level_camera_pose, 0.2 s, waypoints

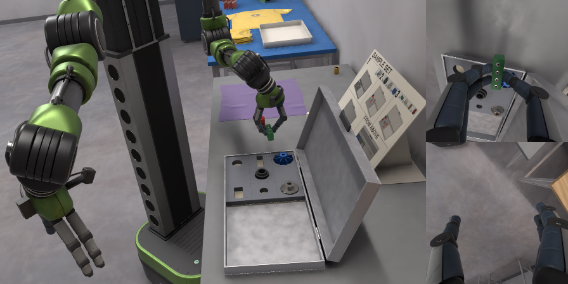R -319 492 492, 0 100 0, 74 0 -67, 126, tips 0 -75 146, 12 74 147, -12 74 147. L 106 664 1109, -7 100 0, 99 7 7, 12, tips 0 15 144, 12 -14 146, -12 -14 146. Base. Camera 778, -6 53 85, 99 12 0
R420623373500600500574500433126t500500500i500500500m500500500 L526666527493600500599507507012t500500500i500500500m500500500 B500500500

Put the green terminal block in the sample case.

L516671515491600500600509498000t500477488i500521490m500522489
